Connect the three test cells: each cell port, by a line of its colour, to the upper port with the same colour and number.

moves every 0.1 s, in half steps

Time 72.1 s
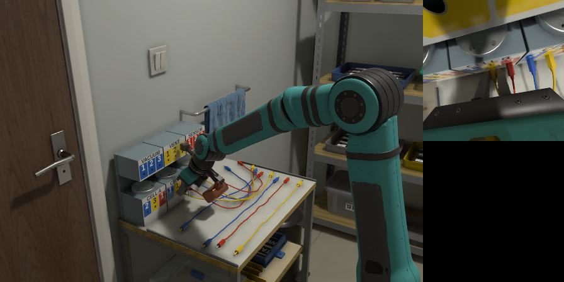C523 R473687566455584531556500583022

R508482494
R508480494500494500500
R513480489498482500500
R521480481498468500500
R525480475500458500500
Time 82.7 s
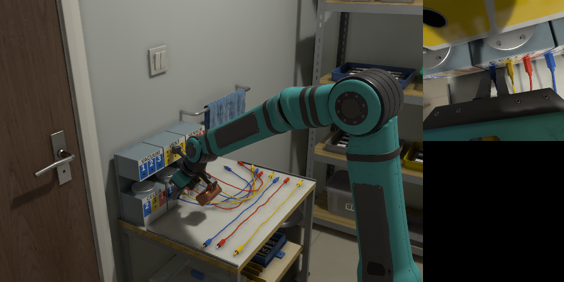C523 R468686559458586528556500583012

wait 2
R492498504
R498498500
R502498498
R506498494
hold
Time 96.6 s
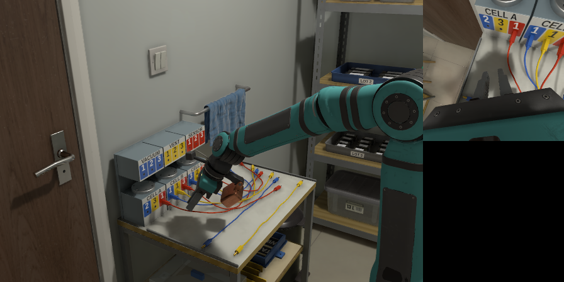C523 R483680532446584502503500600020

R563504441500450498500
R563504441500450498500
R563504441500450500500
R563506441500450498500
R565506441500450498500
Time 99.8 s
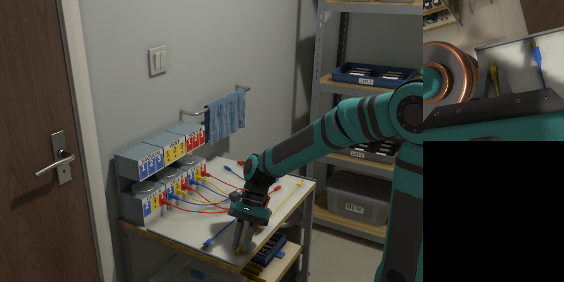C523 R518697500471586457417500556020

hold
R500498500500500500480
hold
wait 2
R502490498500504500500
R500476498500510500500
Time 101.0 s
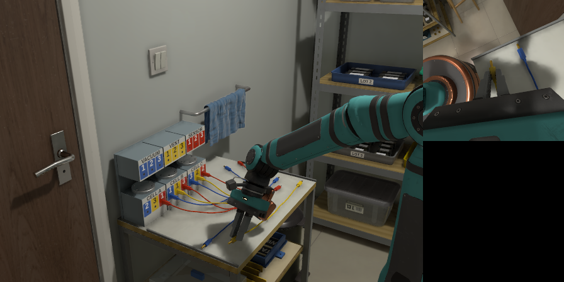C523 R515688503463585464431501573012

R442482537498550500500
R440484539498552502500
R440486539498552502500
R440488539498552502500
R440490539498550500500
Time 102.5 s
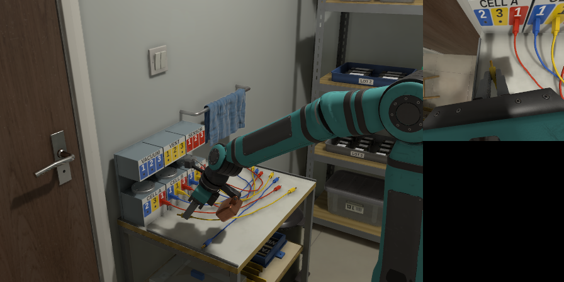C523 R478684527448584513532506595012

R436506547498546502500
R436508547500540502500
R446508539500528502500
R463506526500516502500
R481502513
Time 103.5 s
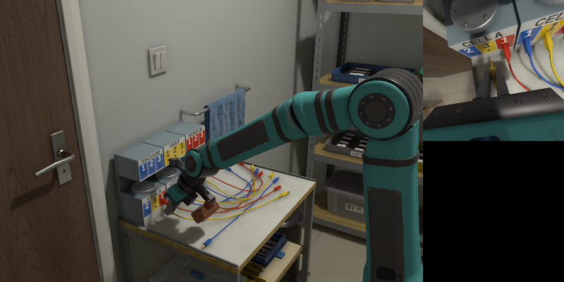C523 R465687537452584525556507583012

R492496506
R481496513
R475498517
R475498517
R481498513
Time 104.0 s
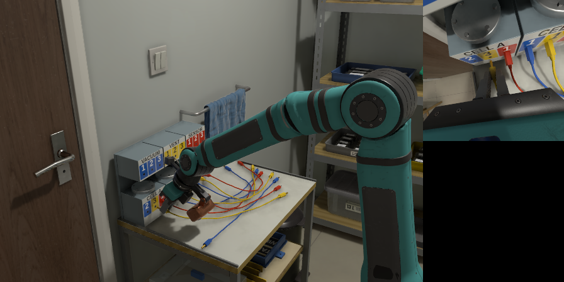C523 R461687539452584525556507583012

R485496511
R488496507
R490496505
R494498504
hold
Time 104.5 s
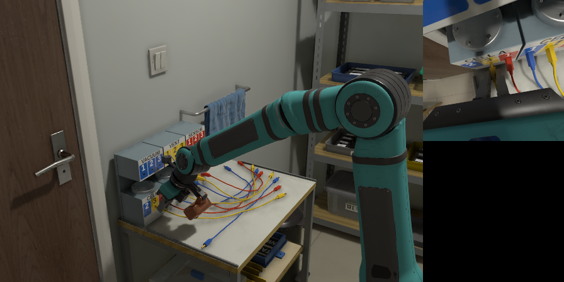C523 R459687541452584525556507583012

hold
R488498507
R479498513
R475498517
R475498517
R477498515
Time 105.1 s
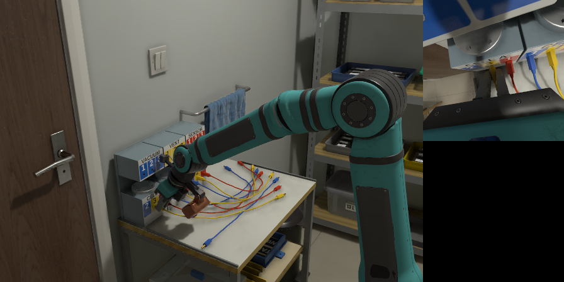C523 R458686542454585524555507583012

hold
hold
hold
hold
hold
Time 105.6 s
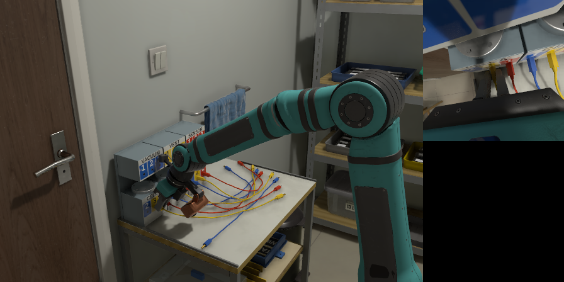C523 R457686543454586523555507583012

hold
hold
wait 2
R492500504
R498500500
R502500496
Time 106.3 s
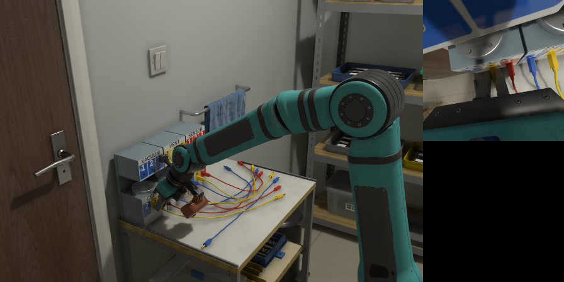C523 R457686543453585524556507583012

R506498494
hold
hold
hold
R506494494500500500510
R506490494500500500508
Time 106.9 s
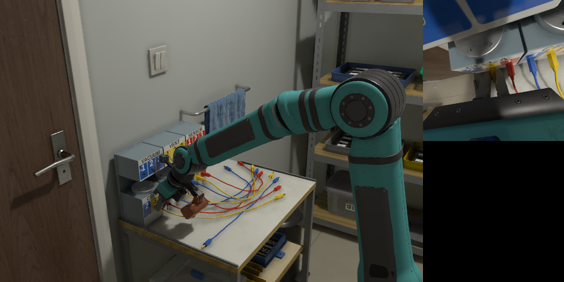C523 R457687542452584525556507583021

R506482494500498500500
R506480494500496500500
R513480489500486500500
R523480481502476500500
R533480474502464500500
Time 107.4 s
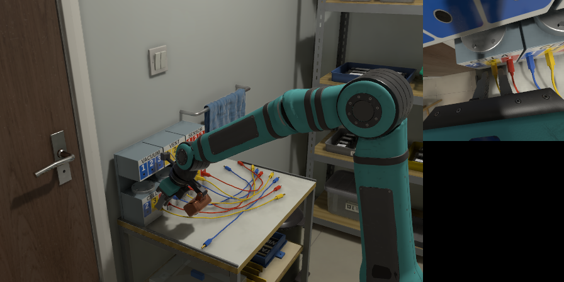C523 R459684540451584522551507586020

R540480470502458500500
R540482466502454500500
R540486464502452498500
R542490462502450498500
R542494462502450500500
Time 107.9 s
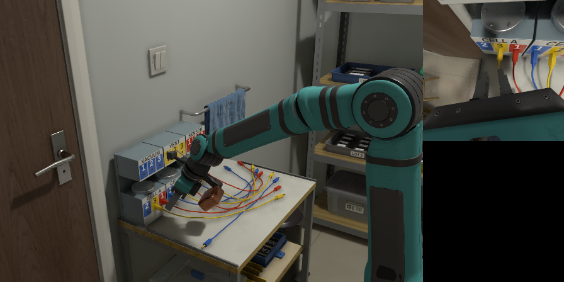C523 R467681534447584508521505598020

R542498462502450500500
R542500462502452500500
R542502462502452500500
R542504462502452500500
R542506462502452500500
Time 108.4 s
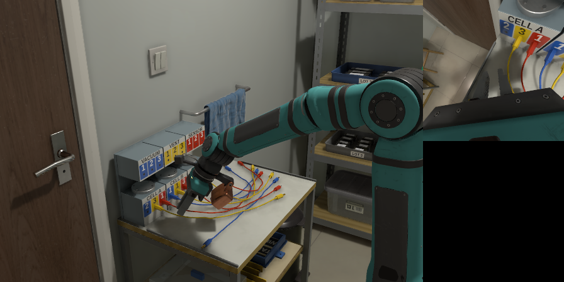C523 R475681526447584490487503599020

R542506462502452500500
R544506462502452500500
R544506462502450500500
R544506462502450498500
R544508462502450498500
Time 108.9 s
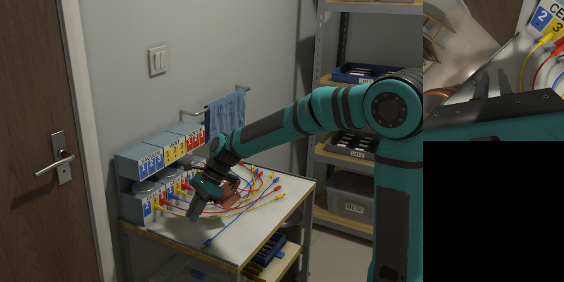C523 R484683519453584474454501589020

R546506462502452498500
R546506464502452500500
R546508464502452500500
R542514466502452500500
R533530474502458500500
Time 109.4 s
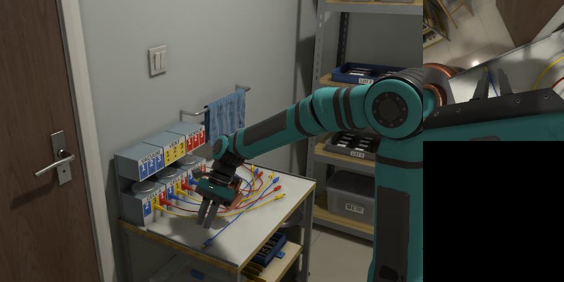C523 R493685511465585461427500568020

R523544483502466500500
R512542491500478500500
R506530494
R504514496
R502506498
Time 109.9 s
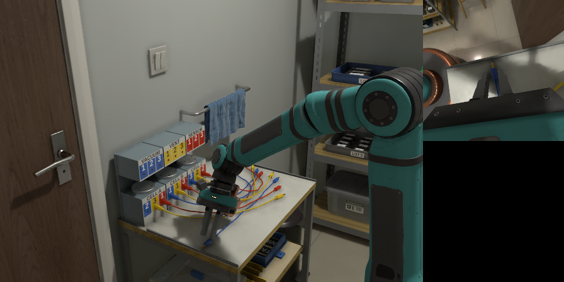C523 R495692509471585457417500556020

hold
hold
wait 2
R502500500
R502504500
R502508500
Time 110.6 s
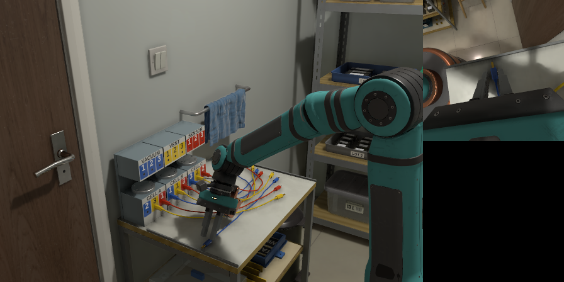C523 R496693509471585457417500556020

R500510500
R500510498
R500510498
R502510498
R502512500
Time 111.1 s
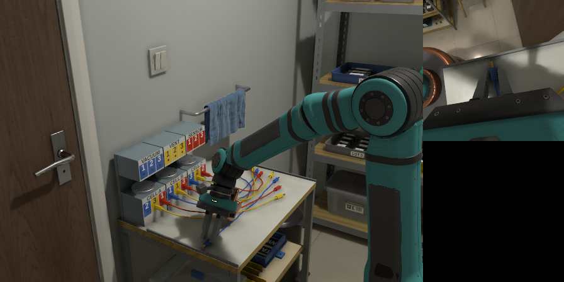C523 R495695509471585457417500555020

hold
hold
R500500498
hold
hold
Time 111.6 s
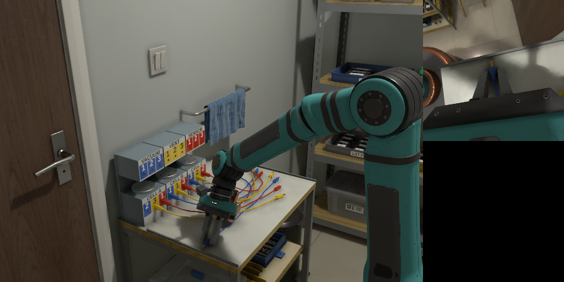C523 R495697509471585457417500556020

R502498500500500500480
R502498500
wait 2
R500490500500504500500
R500476500500514500500
R496460502498526498500
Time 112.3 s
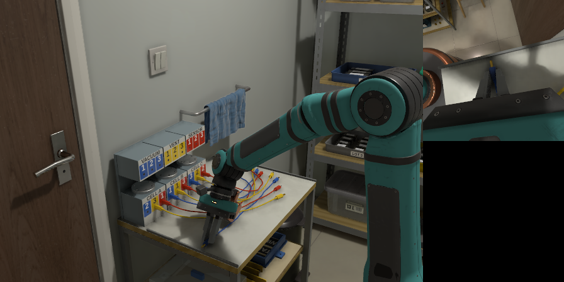C523 R495696510470585457418500557012

R494450502498538498500
R486450505496544498500
R480454509496546500500
R471460513496548500500
R467466514496548500500
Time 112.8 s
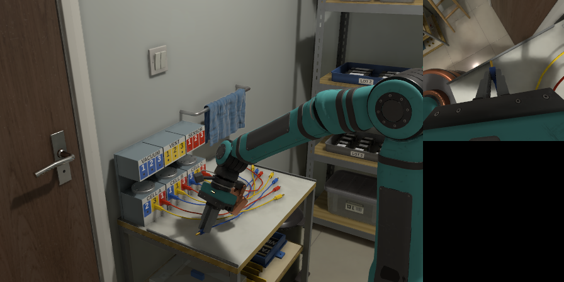C523 R492687511460585466438503579012

R465468516496548500500
R463472516496548500500
R463474516496548500500
R463476516496548500500
R463478518496548500500
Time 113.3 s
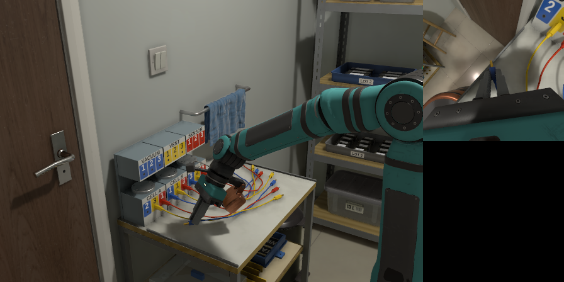C523 R485681515451585478468506595012

R463482518496548500500
R461486518496548502500
R461492518496548502500
R461496520496548502500
R461500520496548502500
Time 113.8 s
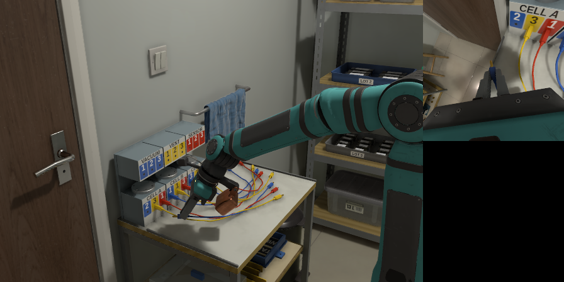C523 R476679519446584493502509600012

R459502520496548502500
R461506522498548502500
R459510524496548502500
R455516528496548502500
R452522532496548504500
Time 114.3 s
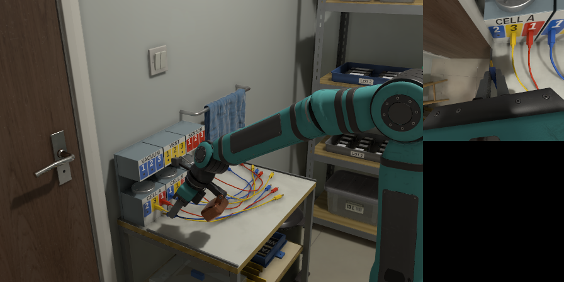C523 R468681524446584510535512593012

R450528536498544504500
R458524530498536504500
R471518521
R485510511500510500500
R494504506
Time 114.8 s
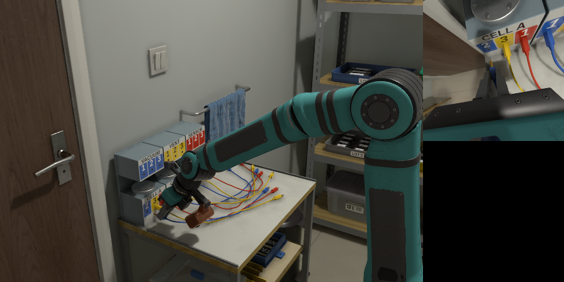C523 R460686529448583520555514582012

hold
hold
hold
R492496508
R481496513
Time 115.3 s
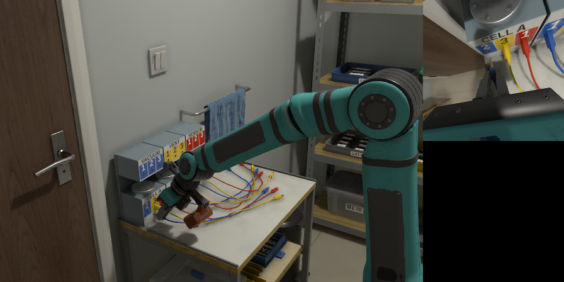C523 R459687530449583521555514582012

R475496517
R475498517
R481498513
R483498511
R488496509
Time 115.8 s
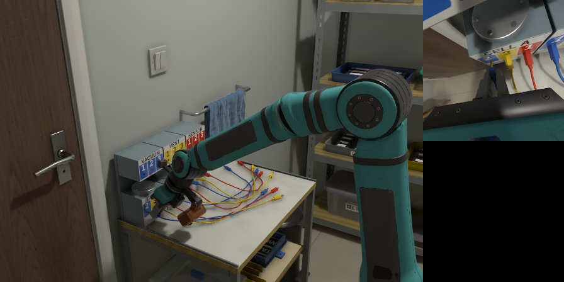C523 R454687533449583521555514582012

R490496507
hold
hold
hold
R488498507
R479498513
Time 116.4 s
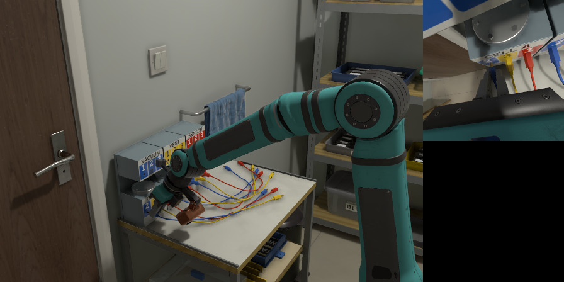C523 R453687534449584520555514582012

R475498517
R475498517
R477498515
R477498515504502506500
hold
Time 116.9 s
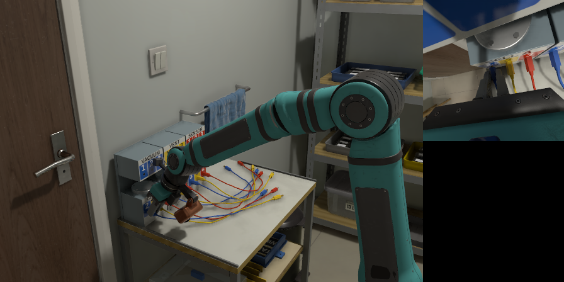C523 R452686535451585519555514582012

hold
hold
hold
hold
hold
R492498506
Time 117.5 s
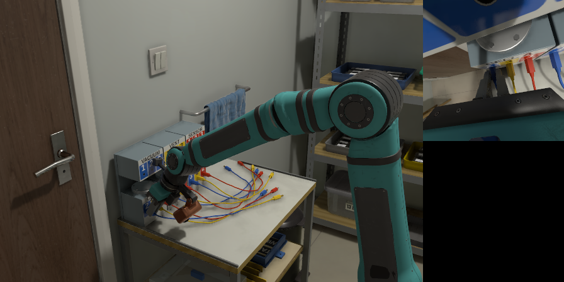C523 R451686535451585519555514582012

R498498500
R502498498
R504498496
R506498496
hold
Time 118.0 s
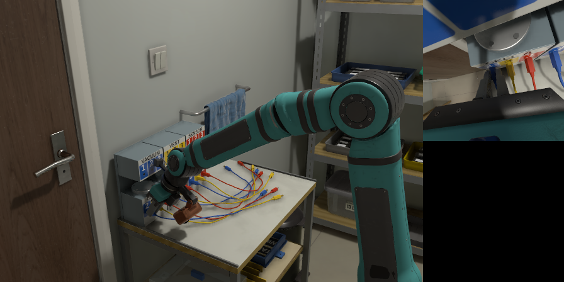C523 R451687535449584520556514582012

hold
R506494496500500500510
R506488494500500500508
R508482494
R508480494500498500500
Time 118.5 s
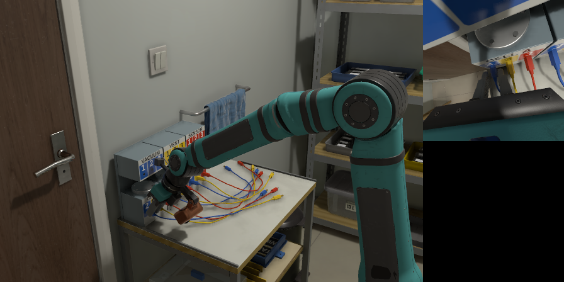C523 R452685534449583521556514582020

R517480489498494496500
R529478481496490492500
R548478470495484486500
R566478467493478480500
R585482480491474474500
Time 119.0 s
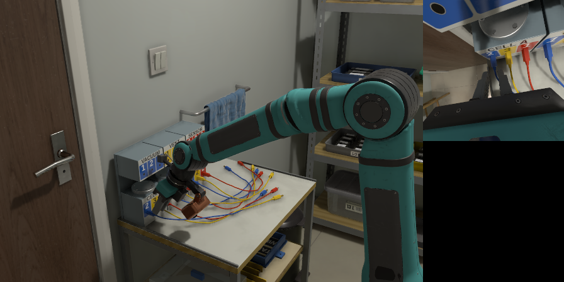C523 R459682530453587515550512586020

R598488501492470470500
R607494523492468468500
R612502536494466466500
R614504544494466464500
R616504548494464462500
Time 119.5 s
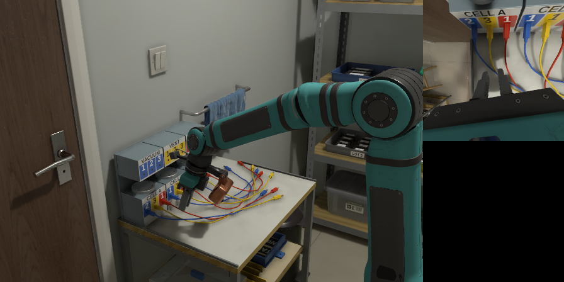C523 R479681534472596502532508595020

R616504552496466462500
R616504552496466464500
R618504552498466464500
R617504554500466462500
R617504554502466462500
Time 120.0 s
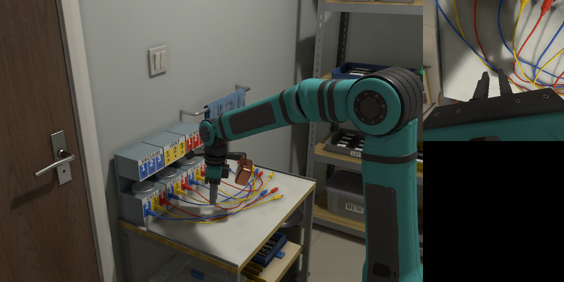C523 R503682544497600495509505599020

R617504556504466462500
R617506556506466462500
R615506558510464464500
R615506558512466465500
R615504558512466465500
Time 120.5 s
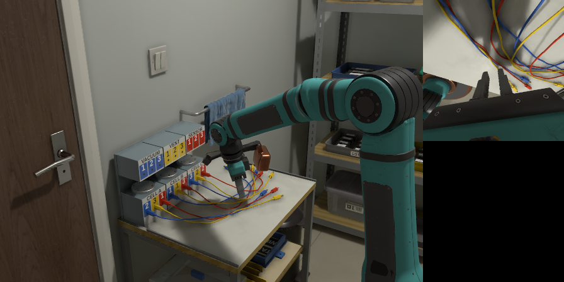C523 R526683556522597502486501599020

R613504558512466465500
R613506558512464465500
R611508558514464465500
R605510555514466465500
R578526542511472473500
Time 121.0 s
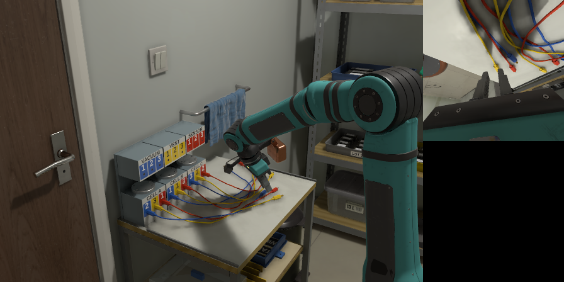C523 R548685568542589517462500593020

R549544529509480480500
R523544513
R510530505
R504514500502498498500
hold
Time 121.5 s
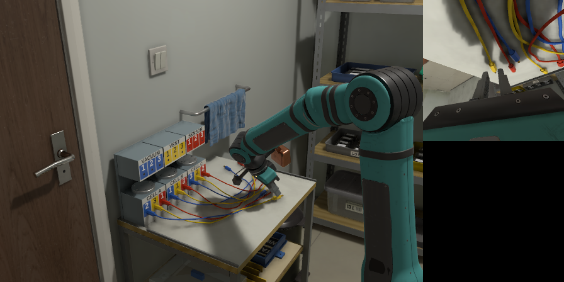C523 R555692571548584525454500589020

hold
hold
hold
R500502498
R500504498
R500508500
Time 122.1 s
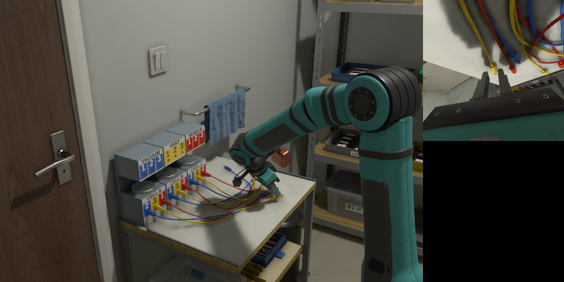C523 R555693571548584525454500589020

R500510500
R498512500500498500500
R498512498
R498510498
R500510498
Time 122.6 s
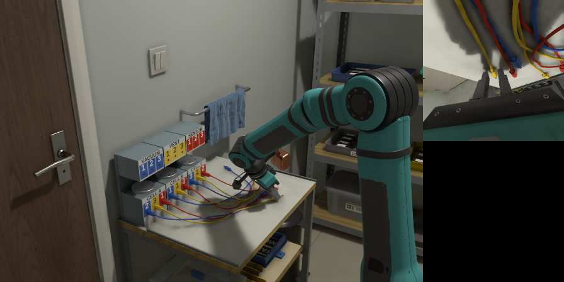C523 R554696571548584525453500588020

R500510498
R500508498
R500506498
hold
R500498498
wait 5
R500498498500500500480
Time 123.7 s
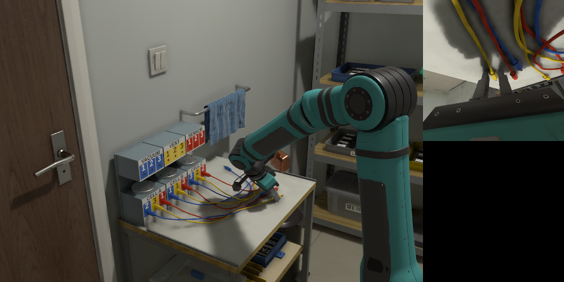C523 R554697571548584525453500588020

hold
R502498498500498500500
hold
hold
R500488500500494500500
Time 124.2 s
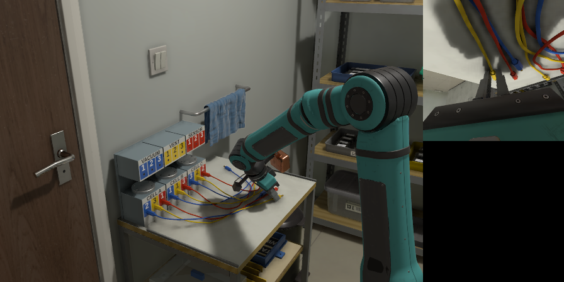C523 R554697571548584526453500588012

R500474500500488500500
R498454502500476500500
R496440502500466500500
R492430502502460500500
R486426501502456500500
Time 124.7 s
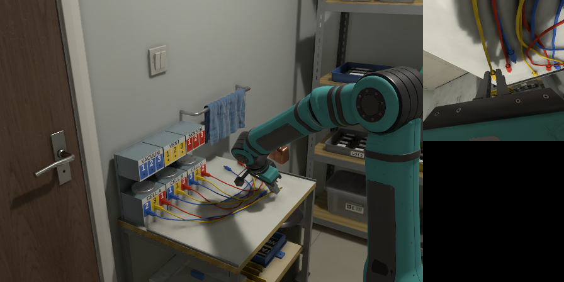C523 R554689572543584533439501579012

R478428499502454500500
R470432498500452500500
R464438496500452500500
R460442494500452500500
R456444494502452500500
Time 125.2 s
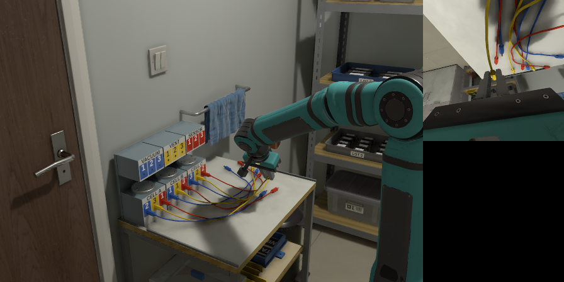C523 R548675572530584545416501554012

R454444492500452502500
R452444492500450502500
R452444492500450502500
R452446492502452500500
R452446492500452500500
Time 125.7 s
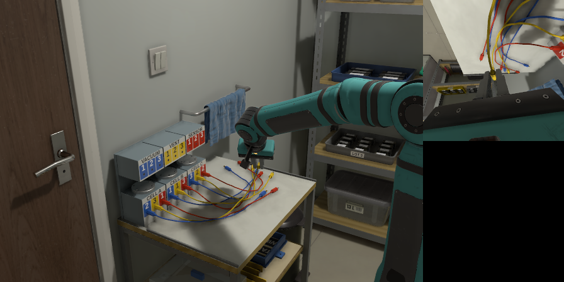C523 R538665570513584553403501523012

R452448490500452500500
R450450489500452502500
R449454487500452502500
R447460487500452502500
R445464485500452500500
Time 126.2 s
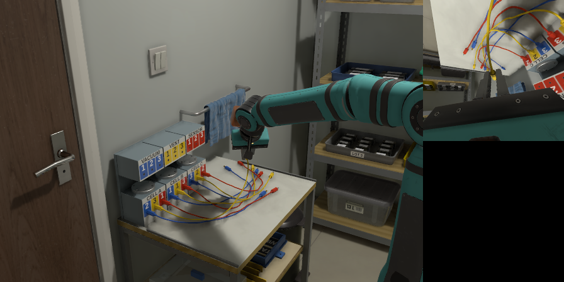C523 R529656569496584554400501492012

R443470485500452500500
R439476485500452502500
R435482483500450502500
R433488483500450502500
R431492480500450500500
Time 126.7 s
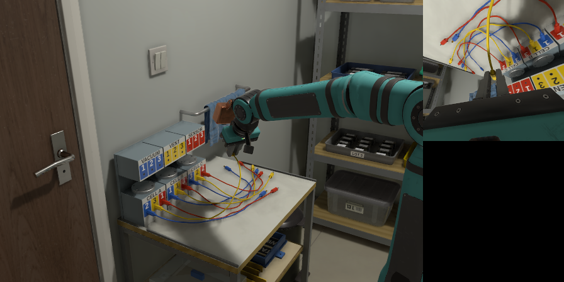C523 R515651565476584549410501456012

R431494480500452500500
R429496480500452502500
R427500486500452502500
R424506496500452502500
R423510508500456500500
